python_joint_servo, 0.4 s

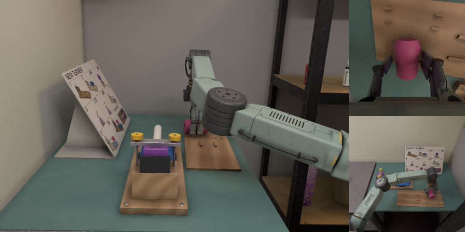R joints 13 101 80 71 83 94 83, 624 -502 42, 2 -16 -99, -19 97 -16, 70. Torso joints 608. Base. Camera 636 628 392, 5 -96 -27, -100 -6 3
arm.servo_j([0.235, 1.760, 1.396, 1.238, 1.456, 1.633, 1.448])
arm.gripper.move(0.070)
torso.move(0.608)
base.move(0.000, 0.000, 0.000)

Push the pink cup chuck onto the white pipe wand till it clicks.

arm.gripper.move(0.040)
